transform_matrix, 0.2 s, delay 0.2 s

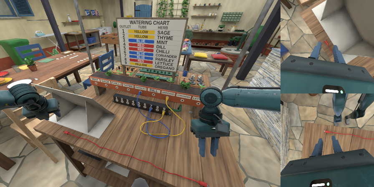R 320 -247 172, -44 -5 -90, -2 100 -4, 30. L 499 435 170, 38 20 -90, 44 -90 -2, 39. Base. Head 0 35. Camera 117 0 579, 82 0 -58, 0 -100 0
right matrix: -0.900 -0.024 -0.435 0.320 -0.004 0.999 -0.047 -0.247 0.436 -0.040 -0.899 0.172; gripper: 0.030
left matrix: 0.816 0.436 0.379 0.499 0.387 -0.900 0.202 0.435 0.429 -0.018 -0.903 0.170; gripper: 0.039
base: 0.000 0.000 0.000
head: -0.002 0.618

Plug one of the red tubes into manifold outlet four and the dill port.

right matrix: -0.772 -0.483 -0.413 0.296 -0.413 0.875 -0.253 -0.251 0.483 -0.025 -0.875 0.137
left matrix: 0.765 0.501 0.405 0.507 0.436 -0.865 0.247 0.433 0.474 -0.012 -0.880 0.134
